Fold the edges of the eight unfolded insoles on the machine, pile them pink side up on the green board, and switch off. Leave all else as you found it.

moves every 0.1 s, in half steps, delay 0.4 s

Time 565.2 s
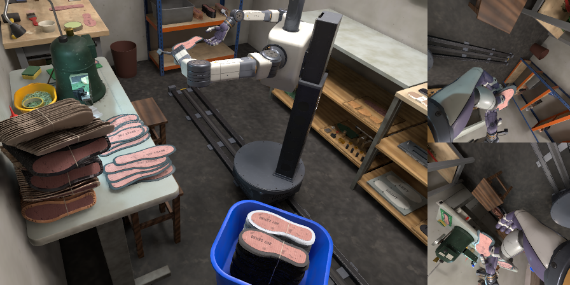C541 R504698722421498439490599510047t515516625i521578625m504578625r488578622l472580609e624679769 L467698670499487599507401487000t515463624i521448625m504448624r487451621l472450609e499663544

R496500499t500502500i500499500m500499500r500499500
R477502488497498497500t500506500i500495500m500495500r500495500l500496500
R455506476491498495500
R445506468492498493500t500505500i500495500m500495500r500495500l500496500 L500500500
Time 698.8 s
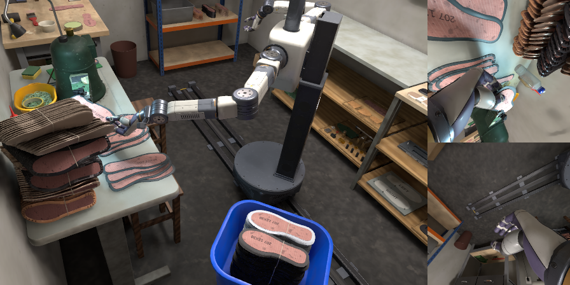C541 R569705801426530560524595481022t515529624i521565626m505565626r488565621l472568609e673661752 L413700506405488527516402512000t515462624i521446625m504449624r487452621l473450609e544668503

L494500492500512500500
L498498495500510500500
L503500499500506500500
L504498499502506501500
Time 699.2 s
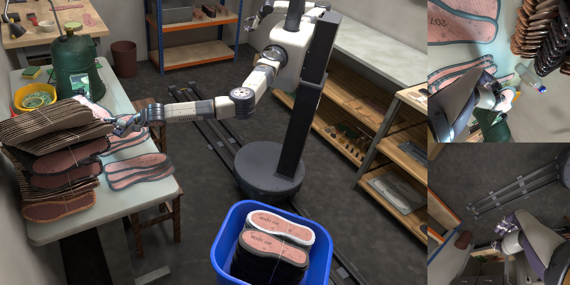C541 R569705801426530560524595481022t515529624i521565626m505565626r488565621l472568609e673661752 L411700504407488534517402511000t515462624i521445625m504449624r487452621l473450609e540669505

L504500501502506501500
L500500500500506500500
L495502496500508500500
L489500494500512500500
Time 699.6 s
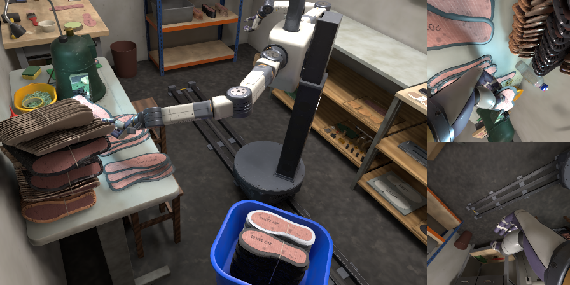C541 R569705801426530560524595481022t515529624i521565626m505565626r488565621l472568609e673661752 L410700504409488540518402510000t515462624i521445625m504449624r487452621l473450609e539669505

L482502490501514498500
L479502488500516500500
L476502485500516500500
L479498488500514500500
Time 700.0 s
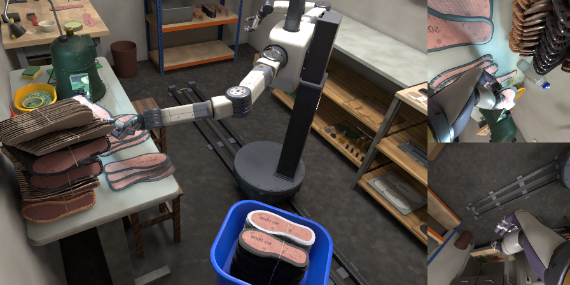C541 R569705801426530560524595481022t515529624i521565626m505565626r488565621l472568609e673661752 L410700503411487545518402508000t516462624i521446625m504449624r487452621l473450609e536668507

L487496495500508500500
hold
hold
Lt501487496r501503499
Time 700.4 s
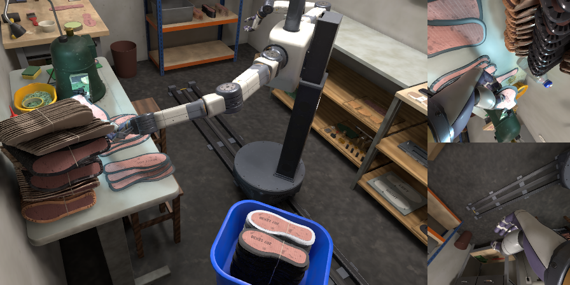C541 R569705801426530560524595481022t515529624i521565626m505565626r488565621l472568609e673661752 L407700501416488553519402507000t516461624i521446625m504449624r487452621l473450609e527668512

hold
hold
R481500500502490501500t500490500i500510500m499510500r500510500l500510500 L513500492
R462498499505480504500t500487500i500513500m499513500l500512500 L532496481
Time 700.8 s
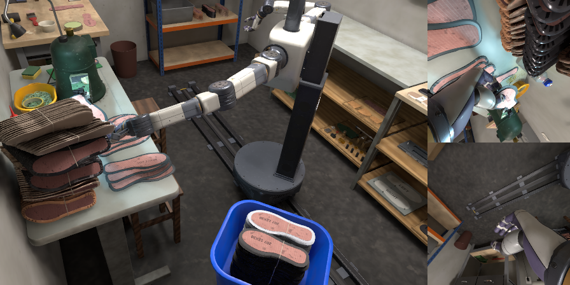C541 R569705801426530560524595481022t515529624i521565626m505565626r488565621l472568609e673661752 L406699500418488556519402506000t516461624i521446625m504449624r487452621l473450609e523669515

R449496499505474504500r500511500l500510500 L549492475499500502500
R452496498505472504500 L562488473
R450494491507472505500 L570482486502502501500
R450496487507472505500 L576478501502504501500
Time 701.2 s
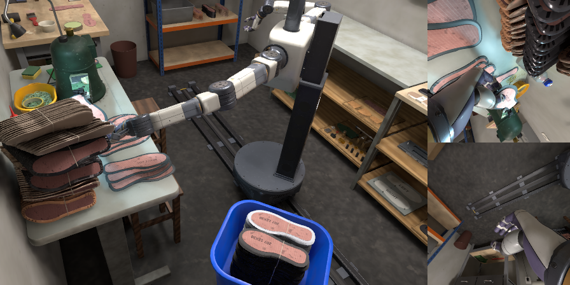C541 R568705801425530559524595482026t515527625i521567626m504567626r487567622l472570609e673661752 L406700500418488556519402506000t516461624i521445625m504449624r488453621l473450609e523669515

R450496485504472506500 L567482538500510500500t499488496i500506498r500501499e588514467
R451498483504474506500 L555490572500514500500e571516474
R449498476504474506500 L543496606500520500500
R449496470504474506500 L538502621500522500500
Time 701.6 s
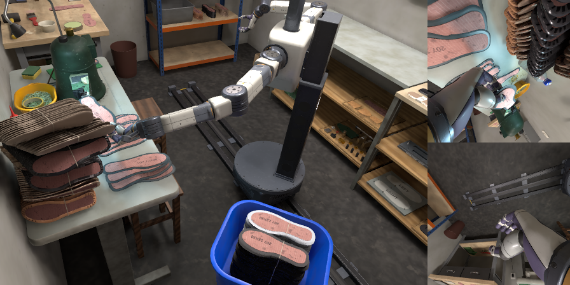C541 R556704799413525543524597491047t515516624i521578626m504578626r487578622l472580609e667663756 L419697496418487556520402506000t516461624i521445625m504449624r488453621l473450609e542669504

R450496466504472506500 L537504631500524500500
R451496464502472505500 L535502631500524500500
R452496460502474505500 L533502630500524500500e513504498
R453496454504474506500 L533502630500522500500
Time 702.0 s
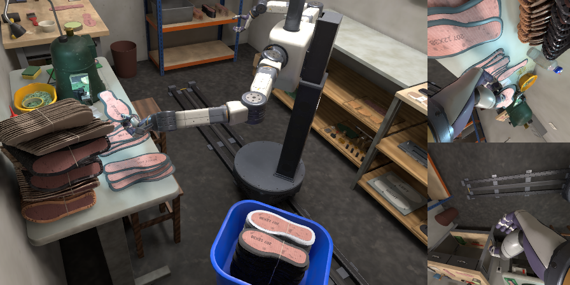C541 R546703795406520527521598499047t515516624i521578626m504578626r487578622l472580609e662664759 L430695512424487564520402504000t516462625i521445625m504449624r488453621l473450609e554671500

R452496449504472506500 L533502630500522500500
R453494448502472507500 L533502630500522500500
R454494444502474507500 L531502631500522500500
R456496438502474507500 L532502634500522500500
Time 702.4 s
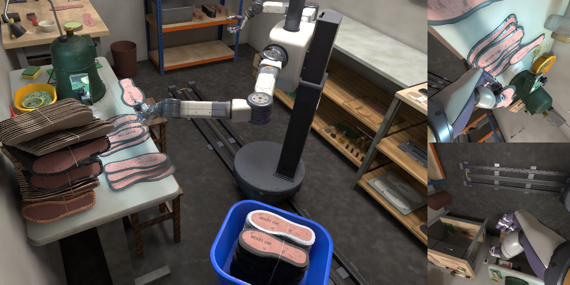C541 R536702786402517509517598504047t515516624i521578626m504578626r487578622l472580609e657666762 L437695539435487575521402501000t516462625i521445625m504449624r488453621l473450609e557671499

R457496434502474507500 L532502634500522500500
R458496437502474507500 L531502631500522500500
R460496433502474507500 L530502633500522500500t499487495m501503499r500499500
R462496432501476504500 L529502631500522500500
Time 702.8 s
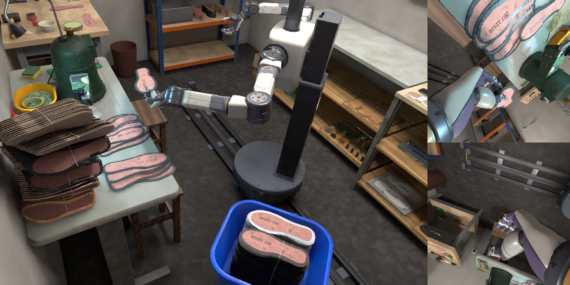C541 R526701775401512491511599509047t515516624i521578626m504578626r487578622l472580609e651668764 L444696566447487584521402498000t516462625i521445625m504449624r488453621l473450609e553669500

R465496431501476504500 L530502633500522500500
R467494431500478506500 L528502633500520500500
R467496429500478506500e463506508 L528502633500520500500
R468496427500478506500e457504508 L527502634500520500500e414498553
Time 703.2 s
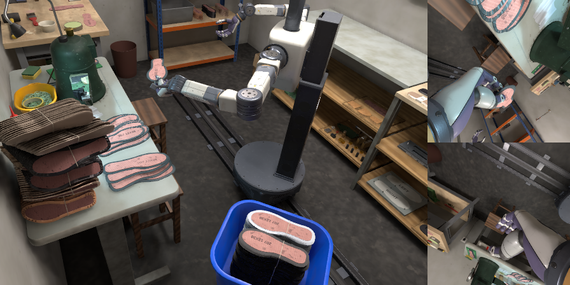C541 R519700763403508476505599512047t515516624i521578626m504578626r487578622l472580609e646670766 L450696589458487590520402496000t516462625i521445625m504449624r488453621l473450609e546668502

R470496428500478506500e458504506 L525502634501520498500e413492561
R471496426498478506500 L525500636500520500500e412488571
R473496427499478504500 L524502633500520500500e415490580
R473496427501480504500 L525502636500520500500e416492589
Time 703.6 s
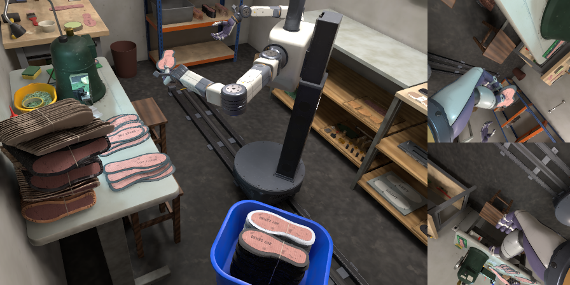C541 R512699746409504459499599512047t515516624i521578626m504578626r487578622l472580609e637672768 L457697619473487595519402492000t516461624i522445625m505449625r488452621l473450609e527668512

R473496425501480504500 L523504635500520500500
R476496430498480506500 L522502626500518500500
R486498455e474510502 L513502583500512500500e458494566
R495500483e487508500 L506500532t498488495
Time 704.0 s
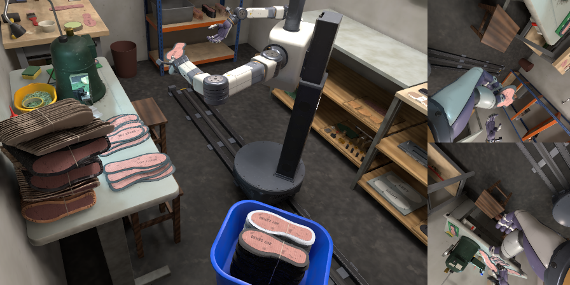C541 R507698733415501447494599511047t515516624i521578626m504578626r487578622l472580609e630673769 L462697643485487598518402490000t516461624i522445625m505449625r488452621l473450609e514666523

Re498506499
hold
hold
R499502502
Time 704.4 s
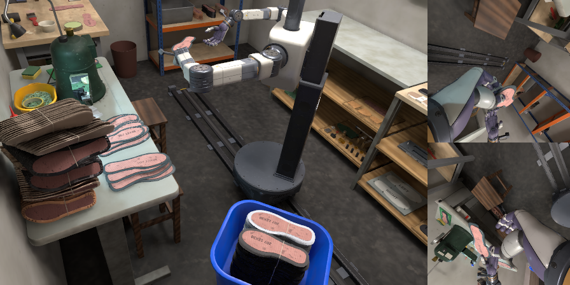C541 R502698719422498437490599509047t515516624i521578626m504578626r487578622l472580609e622675769 L467698668497487599517402488000t516461624i522445625m505449625r488452621l473450609e501665541

hold
hold
L500498500
L498498499
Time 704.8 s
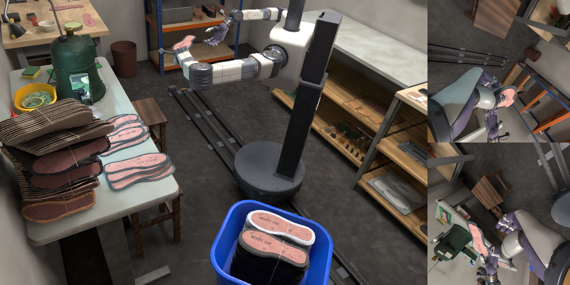C541 R502698719422498437490599510047t515516624i521578626m504578626r487578622l472580609e622675769 L467698667497487599517402488000t515462624i521446625m505449625r488452621l473450609e501664541

hold
hold
hold
hold
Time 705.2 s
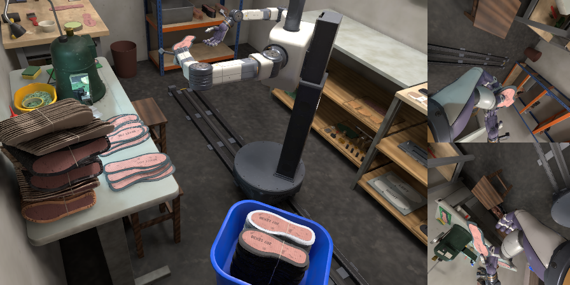C541 R502697719422498437490599510047t515516624i521578626m504578626r487578622l472580609e622675769 L467698667497487599517402488000t515462624i521446625m505449625r488452621l473450609e501664541

hold
hold
hold
hold
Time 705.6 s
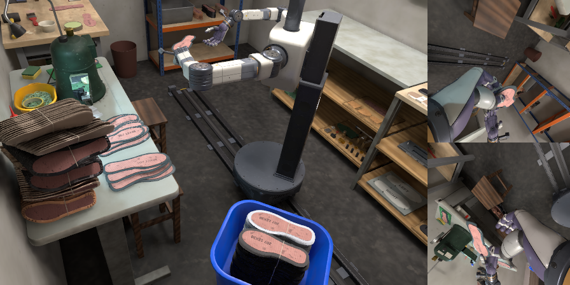C541 R502697719422498438490599510047t515516624i521578626m504578626r487578622l472580609e622675769 L466697667497487599517402488000t515462624i521446625m505449625r488452621l473450609e501664541

hold
hold
hold
hold
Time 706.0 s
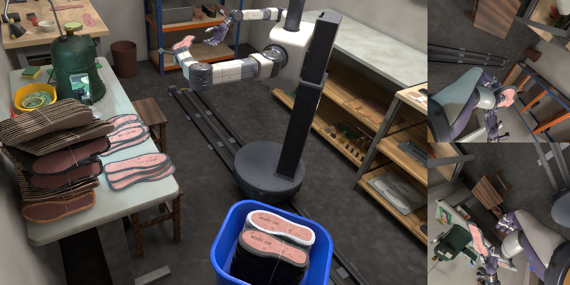C541 R502697719422498438490599510047t515516624i521578626m504578626r487578622l472580609e622675769 L466697667497487599517402488000t515462624i521446625m505449625r488452621l473450609e501664541

hold
hold
hold
hold
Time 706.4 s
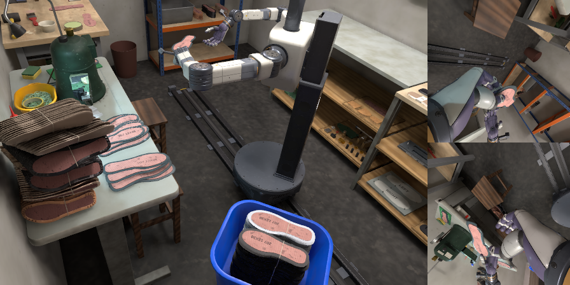C541 R502697719422498438490599510047t515516624i521578626m504578626r487578622l472580609e622675769 L466697667497487599517402488000t515462624i521446625m505449625r488452621l473450609e501664541

hold
hold
hold
hold
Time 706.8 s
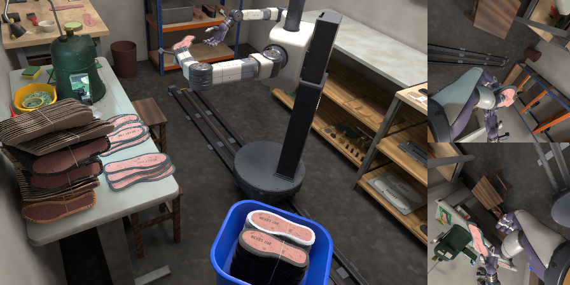C541 R502697719422498438490599510047t515516624i521578626m504578626r487578622l472580609e622675769 L466697667497487599517402488000t515462624i521446625m505449625r488452621l473450609e501664541

hold
hold
hold
R474506514498486499500t500507500i500494500m500494500r500495500l500496500
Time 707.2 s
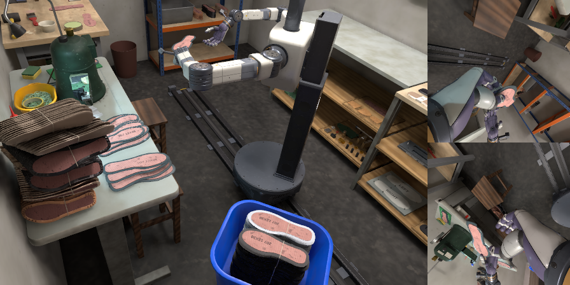C541 R502697719422498438490599510047t515516624i521578626m504578626r487578622l472580609e622675769 L466697667497487599517402488000t515462624i521446625m505449625r488452621l473450609e501664541

R450510529496474499500
R432512538494468500500i500493500m500494500r500495500l500496500
R431512533494470500500t500504500i500493500m500494500r500495500l500496500
R438508512494476500500t500504500i500493500m500494500r500495500l500495500
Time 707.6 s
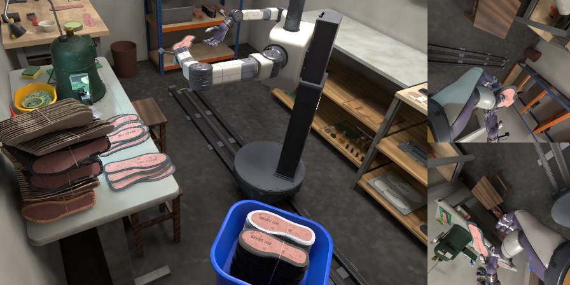C541 R502697719422498438490599510047t515516624i521578626m504578626r487578622l472580609e622675769 L467697667497487599517402488000t515462624i521446625m505449625r488452621l473450609e501664541

R448504490496484501500t500504500i500493499m500494499r500495500l500495500 Lt498488497m500505498
R457500472498492499500t500504500i500493500m500494500r500495500l500495500
R464498462t500504500i500494500m500494500r500495500l501494500
R471498460t500505500i500495500m500495500r500495500l501494500
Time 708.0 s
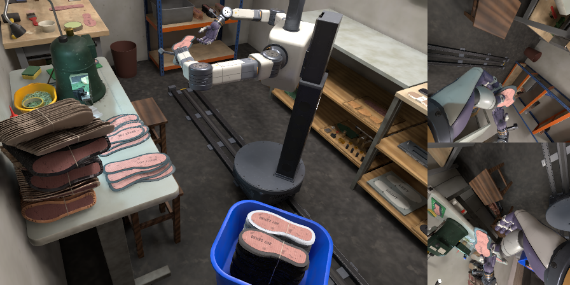C541 R490700726437496422489599503030t515524624i521568626m504569626r487571622l472574609e604681766 L466697667497487599517402488000t515462624i521446625m505449625r488452621l473450609e501664541

R476498466t500505500i500493500m500494500r500495500l500494500
R486498480t500505500i500494500m500494500r500495500l500495500
Rt500505500i500493500m500494500r500495500l500495500
R500500500t500505500m500494500r500495500l500494500 Lt499488495
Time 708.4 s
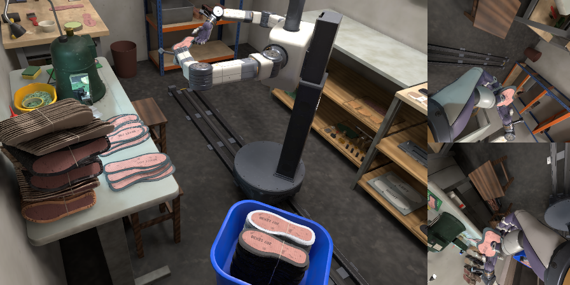C541 R482700721442495419490599501019t515528625i521561626m504563626r487565622l472568609e596682764 L466697667497487599517402488000t515462625i521446625m504449625r488452621l473450609e501664541

R500500500t500505500i500496499m500495500r500495500l500494500
Rt500502499i500496498m500499499r500492500l500492500
Rt500507498i499493498m500499499r500491500l500492500
Rt501512495i499491497m501498498
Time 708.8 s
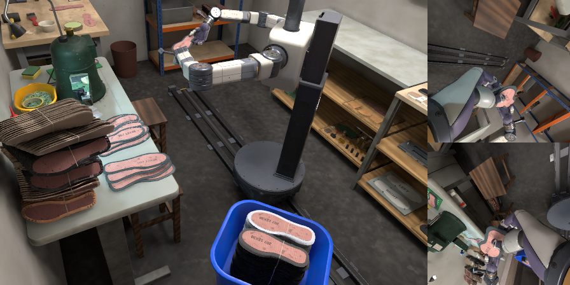C541 R479700716441495419489599501005t515535625i521553626m504555626r487558622l472560609e593682763 L466697667497487599517402488000t515462625i521446625m504449625r488452621l473450609e501664541

Rt501515494i499490496
Rt501514495i499490496r501497499
Rt501515495i499489496m500497499
hold
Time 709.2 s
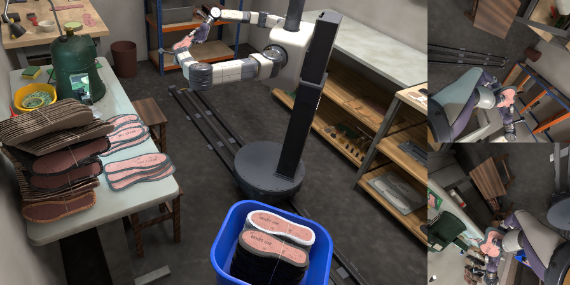C541 R479700716441495419490599501001t515536625i521552626m504552625r487550622l472552610e593682763 L466697667497487599517402488000t515462624i521446625m504449625r488451621l473450609e501664541

hold
Lt499492498i499503499m500503499
Lt500499500i500501500m500501500
Lt500502500i500498500m500498500r500498500l500498500
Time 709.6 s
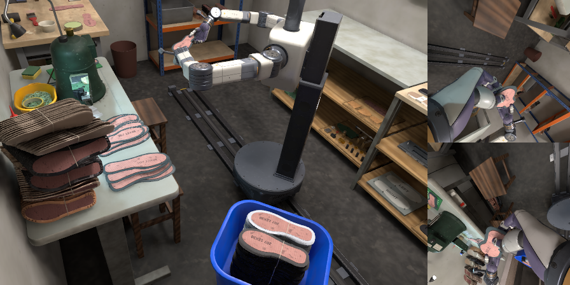C541 R479700716441495419490599501000t515537624i521552626m504551624r488548622l472549610e593682763 L467697667497487599517402488000t515462624i521446625m504449625r488451621l473450609e501664541

Lt500503500i501496500m500496500r500496500l500496500
Lt500507499i500492500m500492500r500487501l500490500
Lt500519499i500482500m500483500r500478501l499477500
Lt500518500i499483500m500480500r500476500l500477500
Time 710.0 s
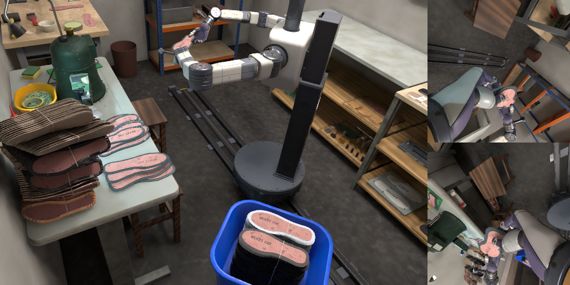C541 R479700716441495419490599501000t516536624i522551626m504550624r488548622l472549610e593682763 L466697667497487599517402488001t515463625i521446625m504449625r488451621l473450609e501664541

Li500486500m500484500r500484500l500484500
Lm500491500r500492500l501492500
Ri499491497m500499499 Li500497500
hold
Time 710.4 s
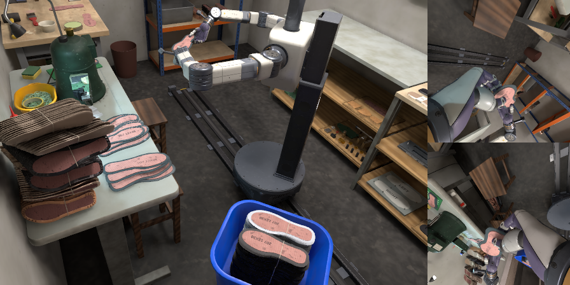C541 R479700716441495419490599501000t515536624i522550626m504550625r488548622l472549610e593682763 L467697667497487599517402488027t515476624i521432625m504435625r488434622l472432610e501664541

hold
hold
hold
L501500492
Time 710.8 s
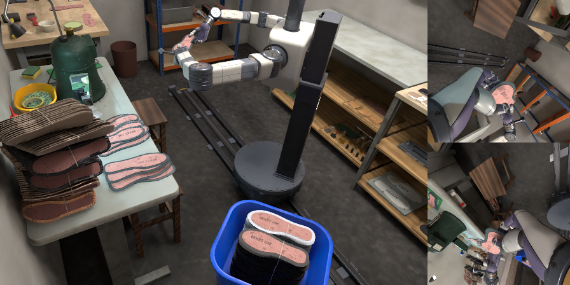C541 R479700716441495419490599501000t515536624i522550626m504550624r488548622l472549610e593682763 L466697667497487599517402488046t515484625i521423625m504423625r488422622l473421610e501664541

L501504473
L503506455
Rt502516495i498492497r500497498 L504510446501500498500
R508498494502504501500 L504512446499500496500
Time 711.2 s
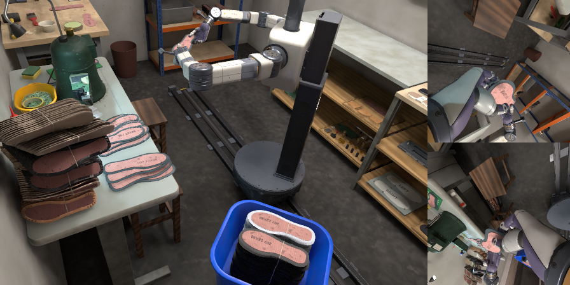C541 R479700716441495419490599501000t515536624i522550625m504550624r488548622l472549610e593682763 L467697667497487599517402488047t515484625i521422625m504423625r488422622l473420610e501664540

R527494482506518502500 L506522453495502490500
R548488470508532501500 L506522464494502487500
R561484464508538501500 L505514480
R555484468506532502500
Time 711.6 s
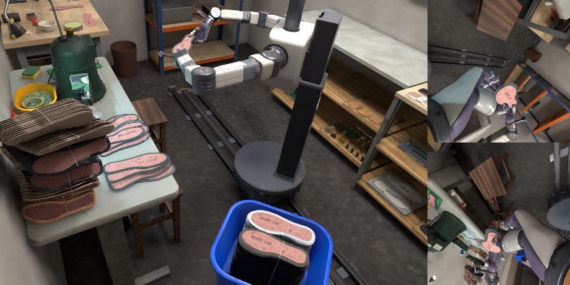C541 R479700716441495419489599501000t515536625i521550625m504550624r487548622l472549610e593682763 L467699658497487599516402488047t515484625i521422625m504423625r488422622l473420610e506667532

R532492481502518501500e530472511
Re508486503
hold
hold
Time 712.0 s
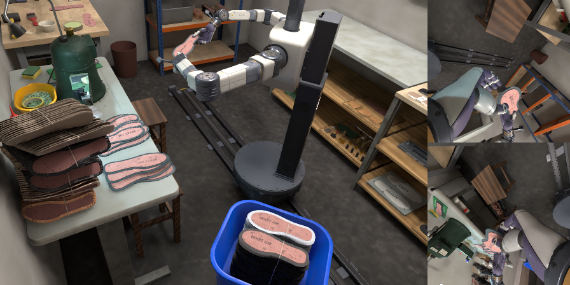C541 R486698712428498431490599508000t515536625i521550626m504550624r487547621l472549610e603677766 L468702652497490599510401491047t515484625i521422625m504423625r488422622l473420610e508669529

hold
hold
hold
hold
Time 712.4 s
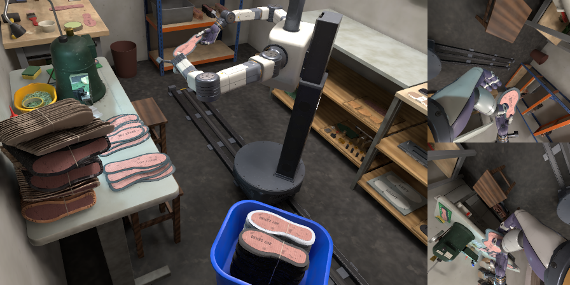C541 R490697710422499437490599510000t515536625i521550626m504550624r487547621l472549610e606674768 L468702652497490599510401491047t515484625i521422625m504423625r488422622l473420610e508669529

hold
hold
hold
hold
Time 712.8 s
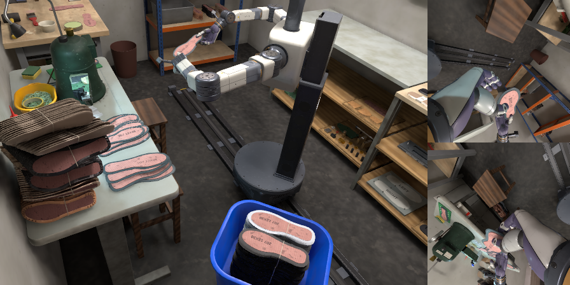C541 R490697710423499437490599510000t515536625i521550626m504550624r487547621l472549610e606674768 L468702652497490599510401491047t515484625i521422625m504423625r488422622l473420610e508669529

L506510519504496495500t500494500i500505500m500505500r500505500l500503500
L512516538508494490500
L511512553t500494500i500505500m500505500r500505500
L501500553501498496500t500495500i500505500m500505500r500505500l500503500
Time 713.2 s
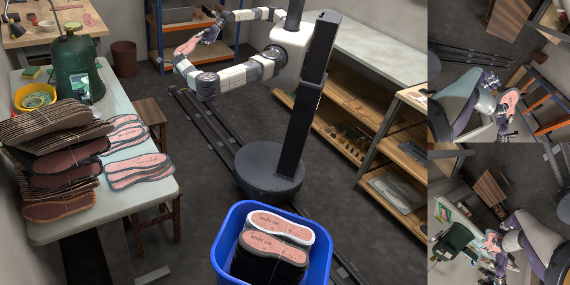C541 R490697710423499437490599510000t515536625i521550626m504550624r487547621l472549610e606674768 L468702652497490599510401491047t515484625i521422625m504423625r488422622l473420610e508669529

L496494549t500496500i500505500m500505500r500505500
L496496541t500495500i500505500m500505500r500505500l500503500
L498496525t500495500i500505500m500505500r500506500l500503500
Rt502517494i499493497m500500501 Lt500495500i500505500m500505500r500506500l500503500
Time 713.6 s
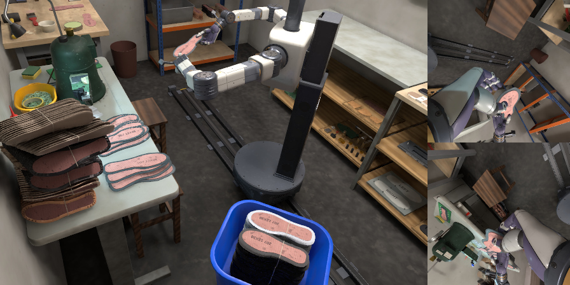C541 R490697710423499437490599510000t515536625i521550626m504550624r487547621l472549610e606674768 L469704658494487599506401488036t515478625i521427625m504428625r488427622l473423610e505669533

L500500500t500495500i500505500m500505500r500506500l500504500
Lt499495500i500505500m500505500r500506500l500504500
Lt499495500i500506500m500505500r500506500l500505500
Rm500499499 Lt500495500i500506500m500505500r500506500l500505500
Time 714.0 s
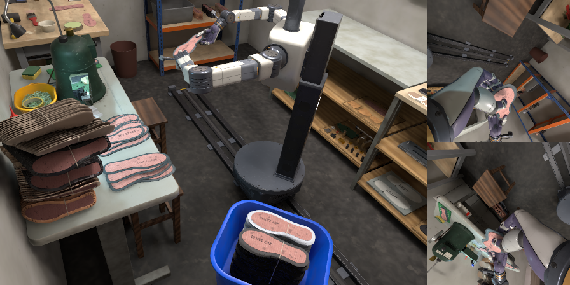C541 R490697710423499437490599510000t515536625i521550626m504550624r487547621l472549610e606674768 L469703667493487599505401488023t516472625i521434626m504435625r488434622l473427610e501667541

Lt500495500i500506500m500505500r500506500l500506500
Lt500495500i500506500m500505500r500506500l500506500
Lt500495500i500506500m500505500l500506500
Lt500498499i500502499m500503500r500504499l500507500
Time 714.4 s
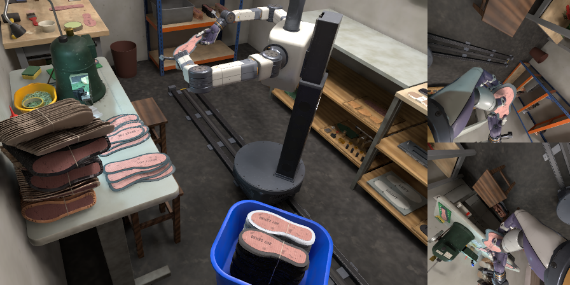C541 R490697710423499437490599510000t515536625i520550625m504551625r487547621l472549610e606674768 L469703667493487599505401488012t515467625i521440626m504440625r488441622l473432610e501667541

Lt500493497i499504498m500500499r500503499l500510499
Lt501488496i499506497m500500499
Lt502483494i500506497m500501499
Ri500494498 Li500505497r500501500
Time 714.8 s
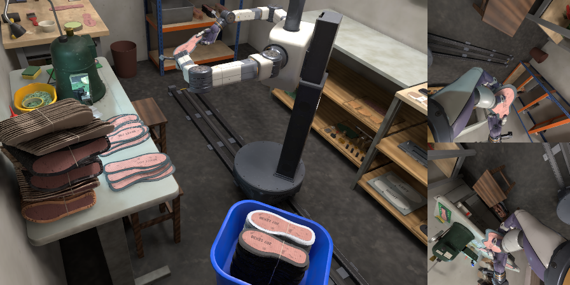C541 R490697710423499437490599510000t515536625i520550625m504550625r487547621l472549610e606674768 L469703667493488599505401488002t515463625i521445627m504446625r488448622l472439610e501667541

Li500505497
Lt501485494i499505497
Lt501485495i499505497r500502499
hold
